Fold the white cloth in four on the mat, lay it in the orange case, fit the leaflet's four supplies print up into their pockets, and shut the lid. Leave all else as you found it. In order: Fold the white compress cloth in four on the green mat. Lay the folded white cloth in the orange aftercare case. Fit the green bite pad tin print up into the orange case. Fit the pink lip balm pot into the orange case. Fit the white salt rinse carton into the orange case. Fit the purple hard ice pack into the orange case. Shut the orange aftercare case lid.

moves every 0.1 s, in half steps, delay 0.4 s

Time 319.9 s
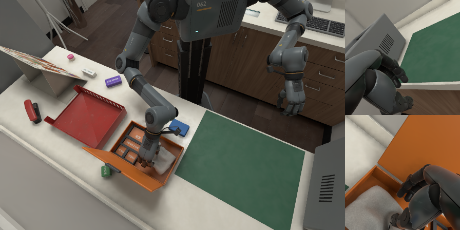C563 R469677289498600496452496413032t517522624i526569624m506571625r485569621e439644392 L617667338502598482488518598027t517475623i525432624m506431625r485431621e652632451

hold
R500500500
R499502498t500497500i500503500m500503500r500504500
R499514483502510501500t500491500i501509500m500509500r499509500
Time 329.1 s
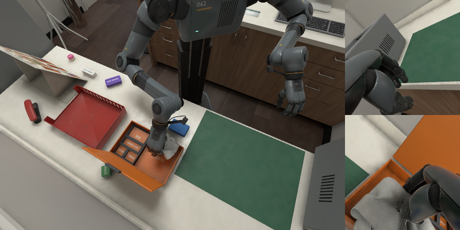C563 R477680296499600499458499409000t519545620i525561625m506561625r487554621e439646396 L617667338502598482488518598027t517475623i525432624m506431625r485431621e652632451

R485522473
R486520475
R487518480
R493510488
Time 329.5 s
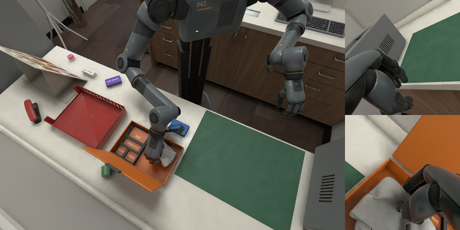C563 R473686290499600497458497409000t519545620i525561625m506561625r487554621e440646393 L617667338502598482488518598027t517475623i525432624m506431625r485431621e652632451

hold
R500500500
hold
hold
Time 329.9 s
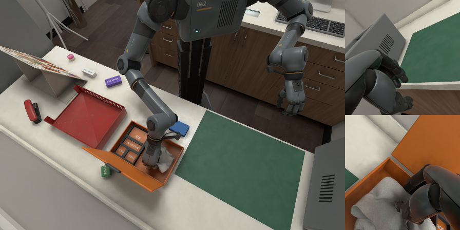C563 R470691284499600497458496409000t519545620i525561625m506561625r487554621e441645390 L617667338502598482488518598027t517475623i525432624m506431625r485431621e652632451

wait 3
R499502496
R496506493t501518492i499482493m500490496r500501500
R497504491t499500500i500494497m500498498r499507501
R495502490t498489503i500499499m500500499r499507500
R495500490t498481503i501506499m500507499r499512500
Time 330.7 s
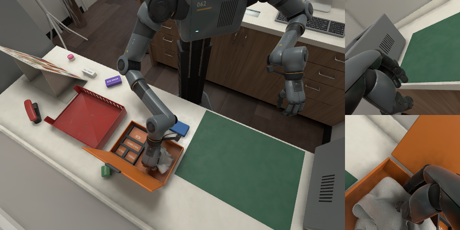C563 R470691284499600496458496409000t519545620i525561625m506561625r487554621e442645390 L617667338502598482488518598027t517475623i525432624m506431625r485431621e652632451

R495498490t498477503i501511500m500511500r499509500
Ri501510500m500509500r499508500
R499496498t500494501i500504501
R499480498t500501500m500504501
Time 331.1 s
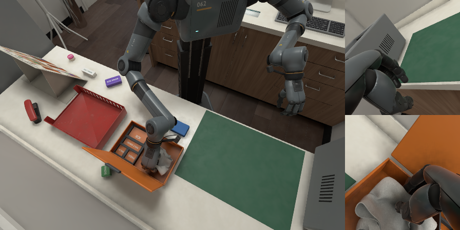C563 R469692282499600496458496409002t518542621i525560624m506560624r486559621e442645389 L617667338502598482488518598027t517475623i525432624m506431625r485431621e652632451

R498458499
R500440515502502501500i500499500
R504434537502504499500t500501500m500499500
R508434559502506499500e474492524
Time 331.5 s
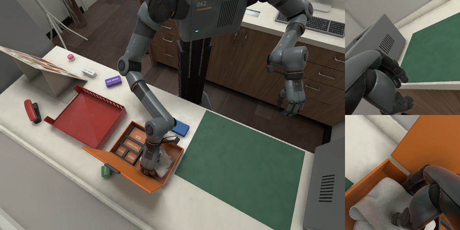C563 R468692281499600496458496409032t516521624i526570624m506568624r485569621e442645388 L617667338502598482488518598027t517475623i525432624m506431625r485431621e652632451

R510438572504508499500e474494530
R509448567504508499500m500499500e481496528
R507460554504506499500
R506480531
